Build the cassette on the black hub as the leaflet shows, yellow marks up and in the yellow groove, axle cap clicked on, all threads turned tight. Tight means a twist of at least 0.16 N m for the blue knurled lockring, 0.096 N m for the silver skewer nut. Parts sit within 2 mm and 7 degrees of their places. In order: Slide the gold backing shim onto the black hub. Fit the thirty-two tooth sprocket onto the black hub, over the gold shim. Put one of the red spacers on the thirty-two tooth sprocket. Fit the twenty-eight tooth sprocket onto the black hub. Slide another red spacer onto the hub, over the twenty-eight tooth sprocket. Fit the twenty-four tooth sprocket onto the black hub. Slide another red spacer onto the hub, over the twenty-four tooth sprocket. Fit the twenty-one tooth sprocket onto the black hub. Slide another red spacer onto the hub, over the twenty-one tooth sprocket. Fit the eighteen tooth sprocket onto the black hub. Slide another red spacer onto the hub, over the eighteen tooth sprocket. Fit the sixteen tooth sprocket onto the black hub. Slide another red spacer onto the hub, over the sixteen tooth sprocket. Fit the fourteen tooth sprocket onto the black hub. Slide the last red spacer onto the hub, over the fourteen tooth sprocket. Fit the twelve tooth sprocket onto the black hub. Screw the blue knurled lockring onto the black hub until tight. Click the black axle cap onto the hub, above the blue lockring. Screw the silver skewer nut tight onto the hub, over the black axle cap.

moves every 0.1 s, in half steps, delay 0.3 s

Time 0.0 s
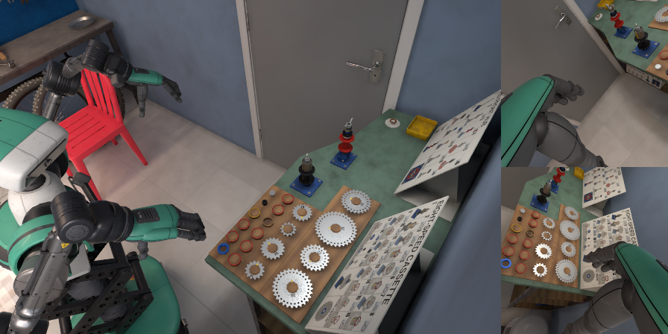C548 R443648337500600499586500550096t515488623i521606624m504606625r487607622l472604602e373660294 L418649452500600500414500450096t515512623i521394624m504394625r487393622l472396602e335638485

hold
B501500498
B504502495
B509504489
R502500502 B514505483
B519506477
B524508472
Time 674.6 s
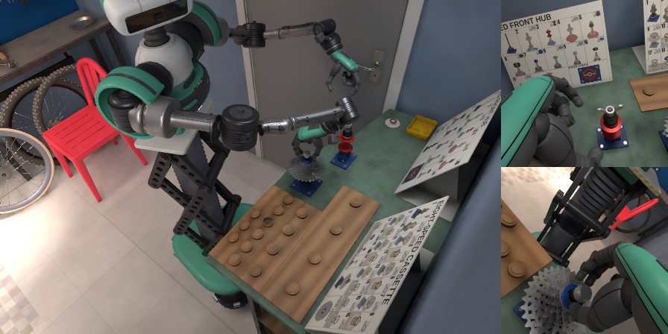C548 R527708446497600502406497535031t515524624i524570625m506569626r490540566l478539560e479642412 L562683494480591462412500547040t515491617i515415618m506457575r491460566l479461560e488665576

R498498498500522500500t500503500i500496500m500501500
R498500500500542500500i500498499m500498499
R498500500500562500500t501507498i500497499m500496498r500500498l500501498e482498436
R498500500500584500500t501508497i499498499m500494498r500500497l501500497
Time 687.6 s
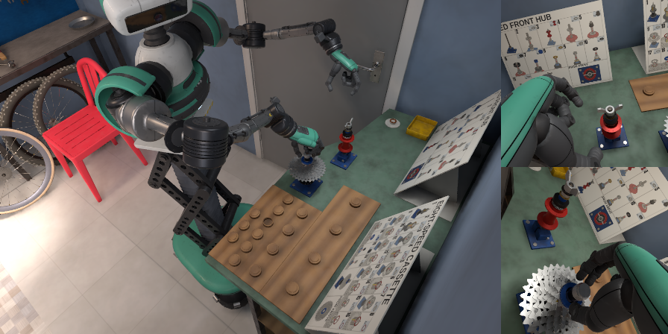C548 R527708447502600499599498513031t515524624i524570625m506570625r490541566l478539559e463622379 L562683494480591462412500547040t515491617i515415618m506457575r491460566l479461560e488666576

R500498498500464500500e508456526
R500498498500464500500e508466524
R502500498500466500500e502500502
R504498499500464500500
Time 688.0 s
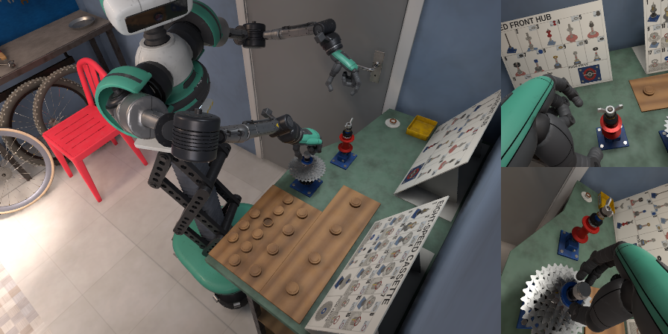C548 R526708447502600501584498554031t515524624i524570625m506570625r490541566l478539559e460614378 L562683494480591462412500547040t515491617i515415618m506457575r491460566l479461560e488665576

R500500500500462500500e487580459
R498500498500462500500e482586461
R498500498500474500500
hold
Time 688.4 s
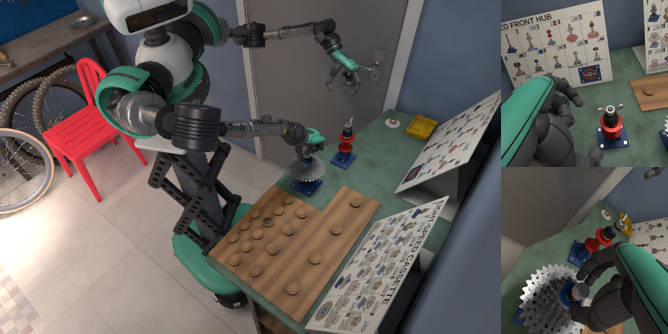C548 R527708447502600501568498574031t515524624i524570625m506570625r490541566l478539559e461614379 L562683495480591462412500547040t515491617i515415618m506457575r491460566l479461560e488666576

hold
hold
R500500500500502500500t500501500i500498500m500498500
R500500498500506500500t500507500i500495500m500496500
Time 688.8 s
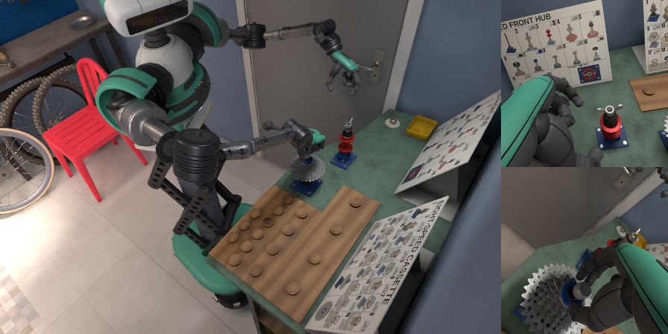C548 R527708447501600502553498585031t515524624i524570625m506570625r490541566l478539559e459626374 L562683494480591462412500547040t515491617i515415618m506457575r491460566l479461560e488666576

R500498498500512500500t500509500m500496500
R500498500500520500500t500504500i500495500m500496500
R498500502500532500500t500503500i500495500m500496500e506452515
R498500502500540500500t500501500i500499500m500499500e506458515
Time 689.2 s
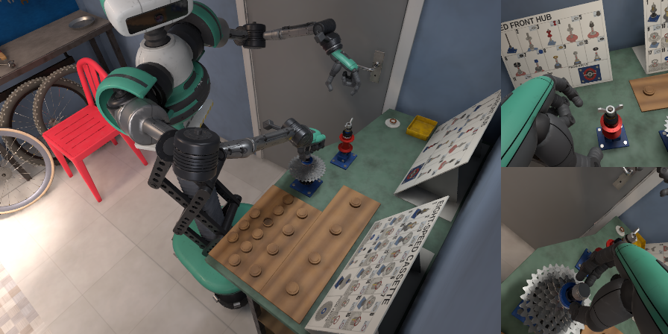C548 R527708447501600502554498584029t515525624i524569625m506569625r490541566l478539559e459625374 L562683494480591462412500547040t515491617i515415618m506457575r491460566l479461560e488666576

R496500501500544500500t501507498i499496499m500497499r500500498l501500499e500490502
R498502502500546500500t501514495i499494497m500494497r500500497l501500497e494528487
R500500500502544498500t502515495i499493497m500492496
R502498500502530498500i499493498m499491497r500500497
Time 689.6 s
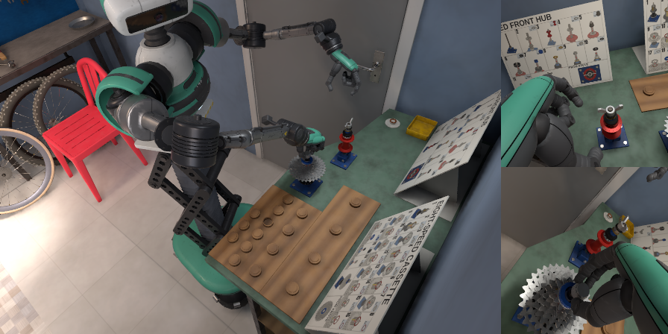C548 R527708447502600501571498571019t515531624i524564626m506565626r490541566l478539559e460617376 L562683494480591462412501547040t515491617i515415618m506457575r491460566l479461560e488666576

Rm499490497r500500497l500500498
Rt504514496l500500498
Rr500500497l500501498
Rt505518494i499493498m500490496l500501498
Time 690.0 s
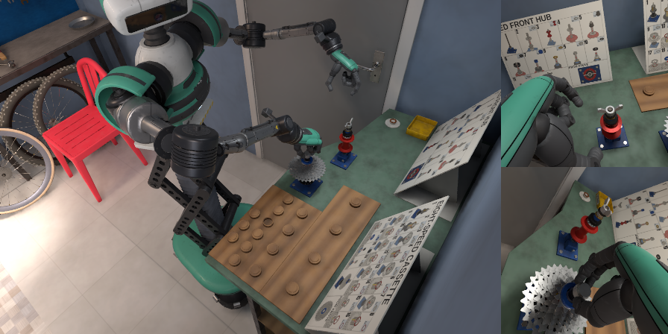C548 R527708447502600502587497548015t513533623i524562624m507565625r490541563l479539556e458623374 L562683494480591462412500547040t515491617i515415618m506457575r491460566l479461560e488665576

R500498498500504500500t506527489i498489496m499486494r500501497l500501498
R500498498500508500500t506528488m499485493l500501498
R502500500500518500500t506529488i497487496m499484493l500501498
R502500500500530500500r499501498
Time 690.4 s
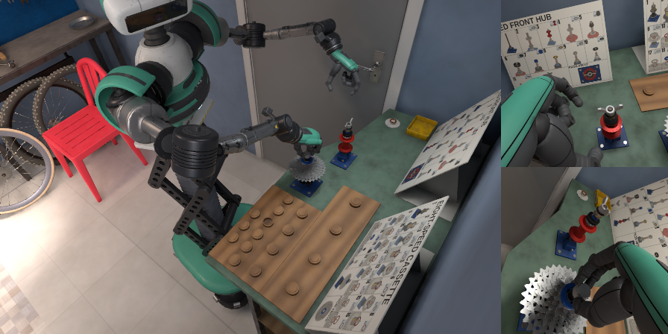C548 R527708447502600501588497548015t513533624i524561625m506564625r490541559l479540554e458623374 L562683494480591462412500547040t515491617i515415618m506457575r491460566l479461560e488666576

R502500500500548500500e512516510
R504500499500558500500
R505500497498542500500t509528488r500501499
R503500496498520500500
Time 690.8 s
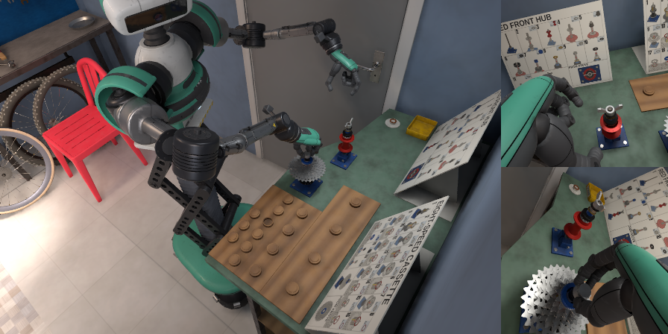C548 R527708447502600501593497537013t512533624i524560625m505564625r490542557l478542551e459625374 L562683494480591462412500547040t515491617i515415618m506457575r491460566l479461560e488666576

Rt511529488i498490496
R503500494
R503500494500504500500t512528488
R503500496500528500500
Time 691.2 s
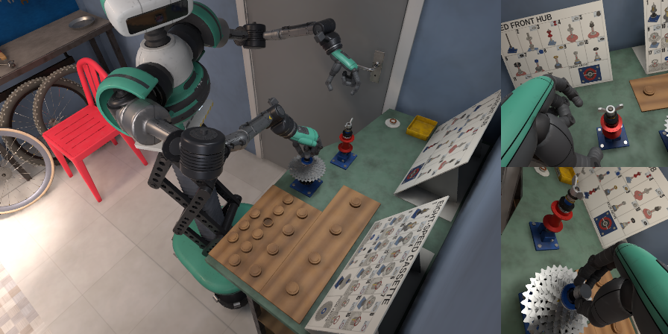C548 R527708448503600500599497510013t510533623i524559625m505564625r490543556l478542551e461628377 L562683495481591462412501547040t515491617i515415618m506457575r491460566l479461560e488666576

R505502497500550500500
R505502497500542500500
R503500496
hold
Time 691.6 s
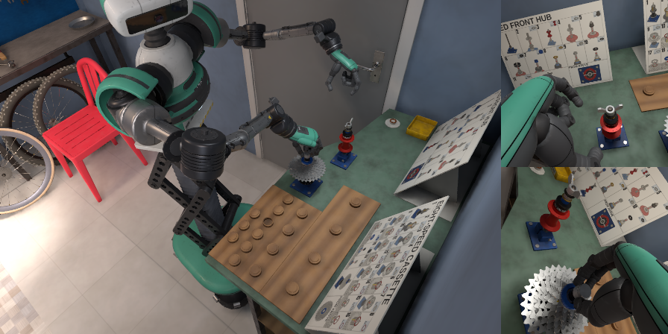C548 R527708448503600500600497507013t512533624i524559625m505564625r490543556l478542551e462629377 L562683494481591462412501547040t515491617i515415618m506457575r491460566l479461560e488666576

Rt513528488
R503500494498506500500
R503502494498528500500e516502523
R503502494500550502500t504526489
